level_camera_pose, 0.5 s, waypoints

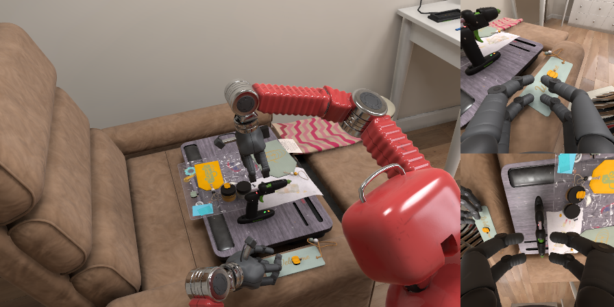R 16 732 881, 11 99 1, -21 1 98, 37, tips 18 -26 130, 18 26 131, -18 26 130, -18 -25 130. L 41 864 682, 61 50 62, 71 1 -70, 9, tips 18 13 146, 18 -13 147, -18 -13 147, -18 13 147. Camera 990, -4 60 80, 100 7 0
R504683470511599501479501598037t500500500i500500500m500500500r500500500 L510716421561550562571501430009t500500500i500500500m500500500r500500500

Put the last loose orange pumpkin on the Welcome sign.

R489691495510599502481500598037m500500499r500500499 L510717421561550562571500430009m500498501r500502501
